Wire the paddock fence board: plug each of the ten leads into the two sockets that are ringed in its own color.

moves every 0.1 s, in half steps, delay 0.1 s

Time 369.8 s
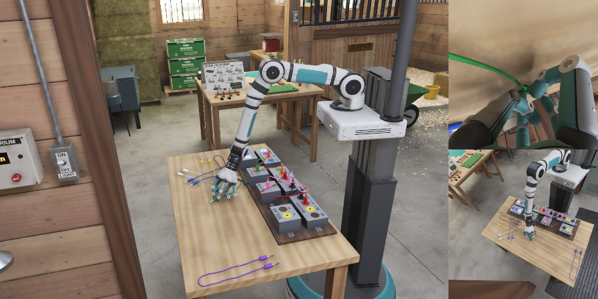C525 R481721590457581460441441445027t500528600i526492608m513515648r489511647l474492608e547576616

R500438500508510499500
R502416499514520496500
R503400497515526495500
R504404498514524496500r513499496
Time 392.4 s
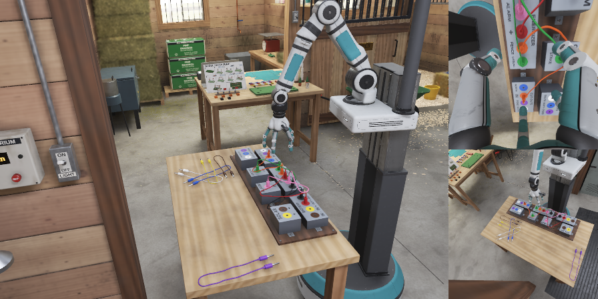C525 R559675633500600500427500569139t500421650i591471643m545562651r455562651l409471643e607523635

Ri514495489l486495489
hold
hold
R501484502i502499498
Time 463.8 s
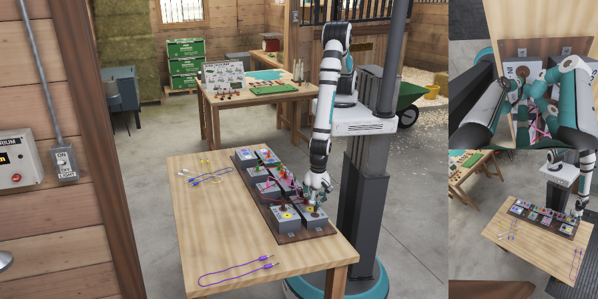C525 R581696533500600500427500569001t500488649i526492608m504504645r495504646l475491608e600540571

Rt500512491m487489488r514489488
R501504502
R501508502
R501514502t500505499m497500498r504499498
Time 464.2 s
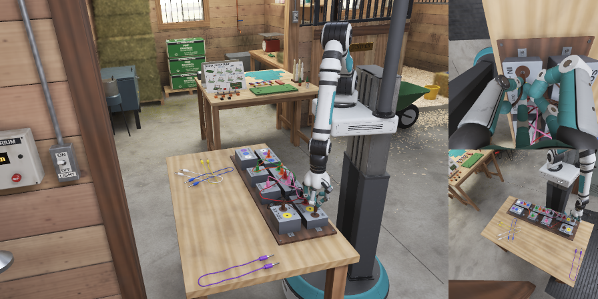C525 R581696533500600500427500569000t500487647i526492608m504504645r495504645l475491608e600540570

R501520502t500507499m496500498
R501522502t500510498r505499497
R502522504t500511497m494497496r506497496
R502528506t500511495m492495495r508494494
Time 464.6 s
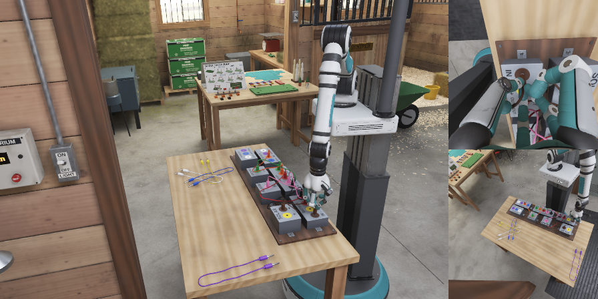C525 R581699532499600500427500569002t500490648i526492608m505506646r495507646l475491608e599542569

R501528506t500510494m490491493r510491492
R499524507t500508492m489489491r511487490
R499524507t500507491
R501514506
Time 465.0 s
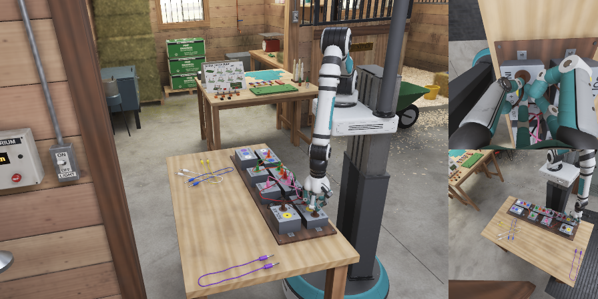C525 R581701532499600500427500569001t500488647i526492608m505505645r495505645l475491608e598544567

R502502504
R503496503t500504501m497500499r502499499
R503492503t500508501r504499499
Rt500513498r505499498
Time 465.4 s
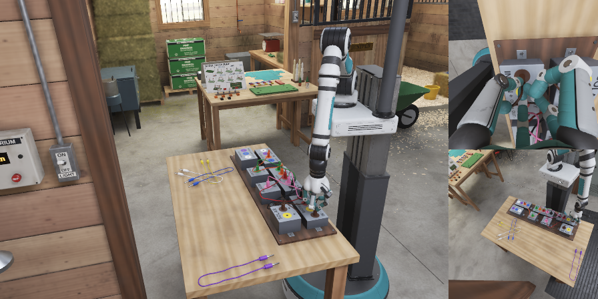C525 R581701532499600500427499569002t500488648i526492608m505505645r495505646l475491608e599544568

R502494504t500513497
Rt500513494m496497498r504496497
Rt500512492m497496498r503496497
Rt500497498m505507501r494507501
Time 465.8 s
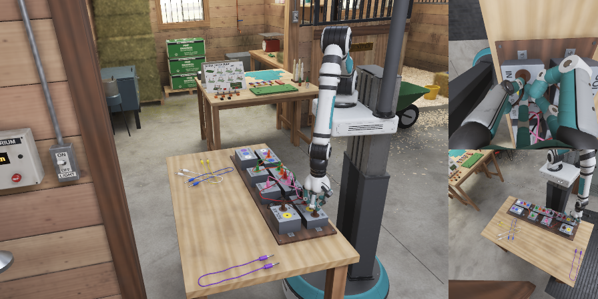C525 R581700532500600500427500569002t500491649i526492608m505507646r496507646l475491608e599543568

Rt500489500
Rt500488499r493506501
Rt500488498m505507500r494507500
R501500502t500486499m505507500r495507500
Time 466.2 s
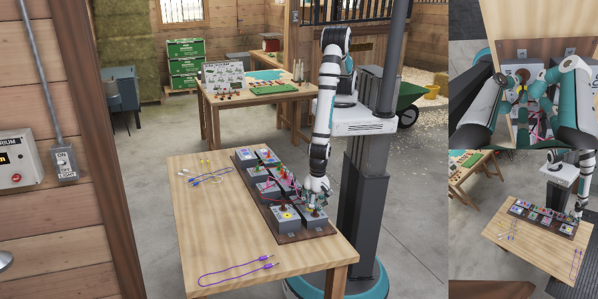C525 R581700533500600500427499569019t500480648i526492608m510513647r490513647l475491608e599543568

Rt500489500m505507500r495508500
Rt500493500m506508500r495508500
Rt500498500m505507500r496507500
hold
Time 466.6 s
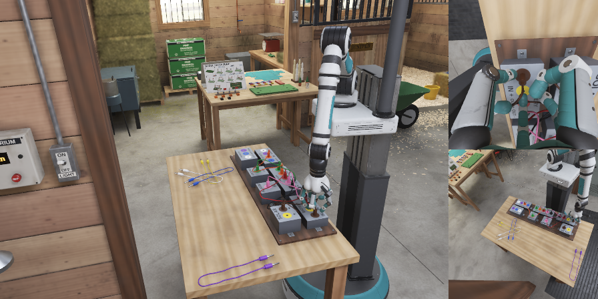C525 R581700533500600500427499569042t500469647i526492608m516522646r484522647l475491608e599543568

Rt500501500
Rr499501500
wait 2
R501452502
R499408503500498500500
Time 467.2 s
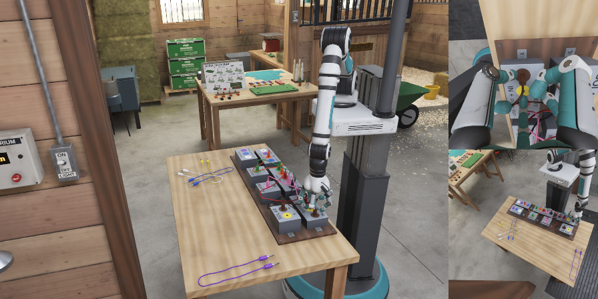C525 R581699533500600501427499569045t500469647i526492608m518525647r482525647l475491608e600541570

R493392509499490503500
R485400520501482506500
R459420537501478508500
R436444554501478506500
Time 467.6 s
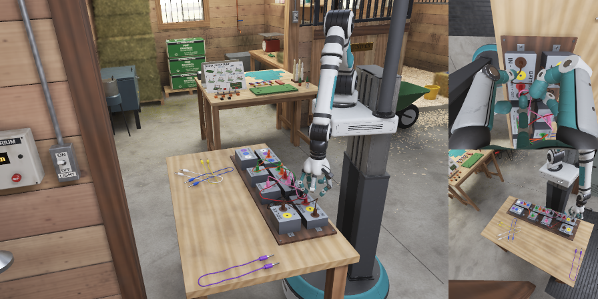C525 R579679535497600500423498563045t500469647i526492608m518525647r482525647l475491608e605529581

R423464564501478506500
R420474567501478508500
R420482567501478508500
R421486569501480508500
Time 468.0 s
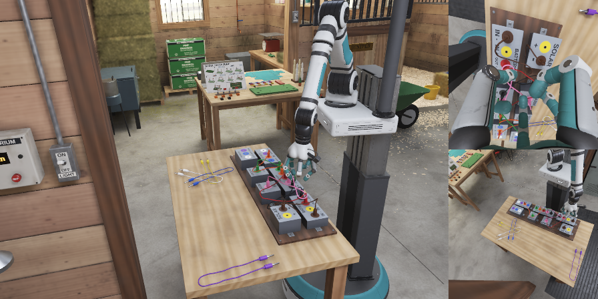C525 R563670547492600499413494549045t500470647i526492608m518525647r482525647l475491608e602523593

R418490568501480508500
R418492568501478508500
R419496570501478508500
R419498570501478508500
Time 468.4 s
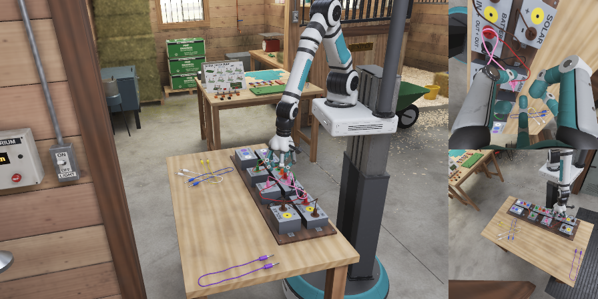C525 R545668562487599498407489534045t500470647i526492608m518525647r482525647l475491608e596521601

R419500570501478508500
R419502570502478510500
R421504569502480510500
R421506569501480508500
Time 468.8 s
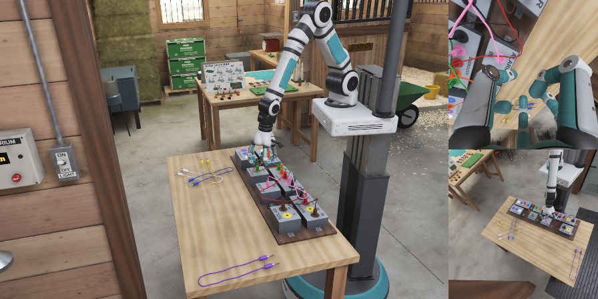C525 R527668577482598496403483518045t500470647i526492608m518525647r482525647l475491608e589523608

R419508570500478509500
R421510569501478508500
R421510569501478508500
R421512569501478508500
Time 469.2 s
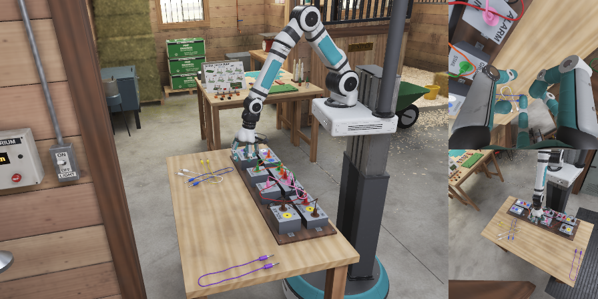C525 R508671591478597493402478503045t500470647i526492608m518525647r482525647l475491608e579527615

R421516569501478508500
R421518569500478509500
R423520568500478509500
R423522568501478508500
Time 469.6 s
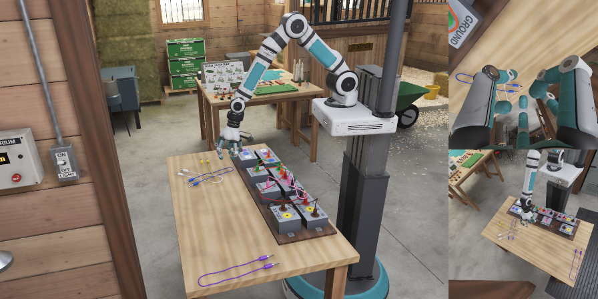C525 R488675608474596488405472485045t500470647i526492608m518525647r482525647l475491608e567536624

R425526568501478508500
R425530568501478508500
R425534568501478508500
R426538565500478509500
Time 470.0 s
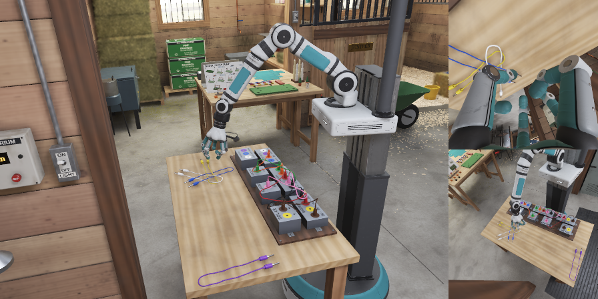C525 R471681622471594484411468469045t500470647i526492608m518525647r482525647l475491608e556549633

R429544561500478509500
R432552560500478509500
R441562554502478510500
R448570546502480510500
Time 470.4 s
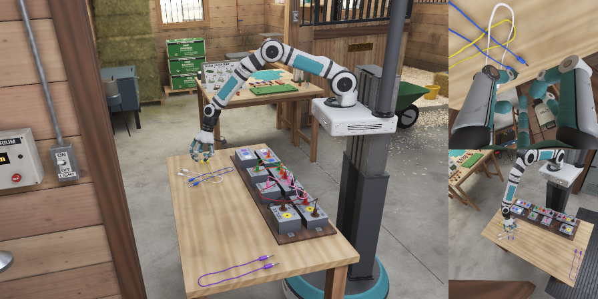C525 R456691634470593479418463456045t500470647i526492608m518525647r482525647l475491608e549562639

R465570530501484506500
R483560516501486506500
R496534506
hold
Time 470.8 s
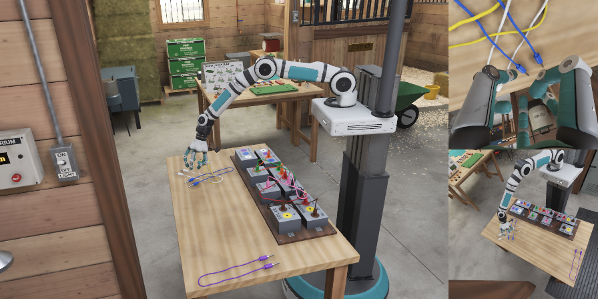C525 R448706641468592475427460445045t500470647i526492608m518525647r482525647l475491608e544581644

hold
hold
hold
R502498499
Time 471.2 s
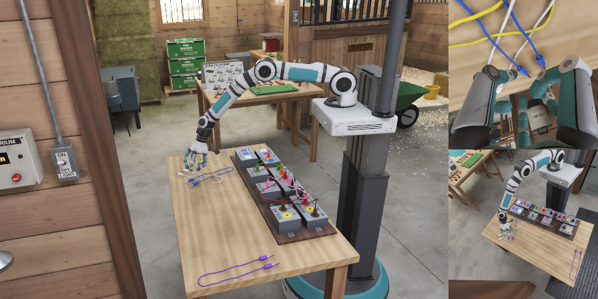C525 R448707641467591476427459445045t500470647i526492608m518525647r482525647l475491608e544582645

R504498498
hold
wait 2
Rt500512502m502503500r498503500
Rt500521496
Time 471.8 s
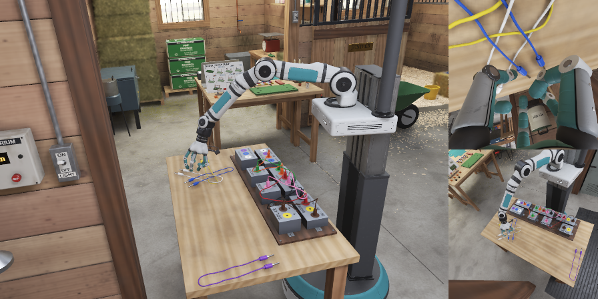C525 R448707641467591476427459445045t500470647i526492608m518525647r482525647l475491608e544582644

Rt500528486m502503500r498503500
Rt500532476
Rt500527476
Rt500521480
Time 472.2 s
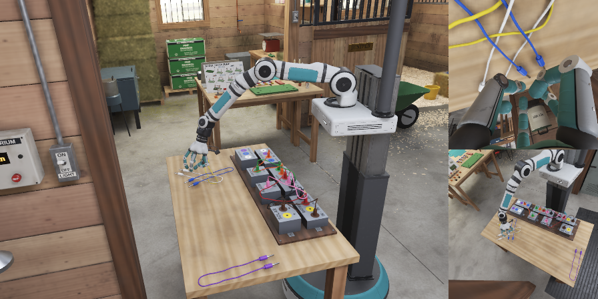C525 R448707641467591476427459445033t500504631i526492608m520528647r480528647l475491608e544582644

Rt500517479
Rt500513479
hold
Rt500504492
